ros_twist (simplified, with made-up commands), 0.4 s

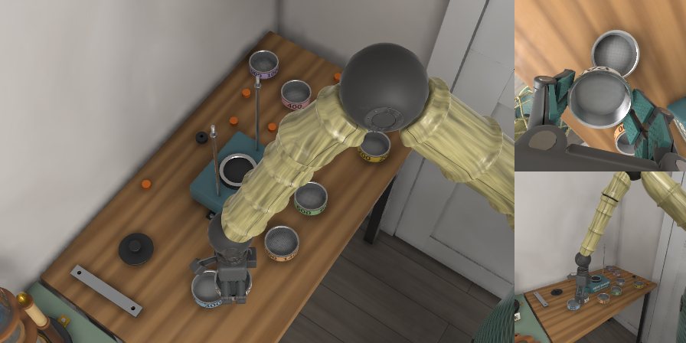R 664 -83 93, 1 0 -100, 36 -93 0, 79. Camera 444 425 1458, 16 -49 -86, -95 -32 0

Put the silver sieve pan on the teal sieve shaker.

twist: {linear: {x: -0.080, y: -0.228, z: 0.017}, angular: {x: -0.01, y: 0.01, z: -0.72}}
gripper: {position: 0.068}
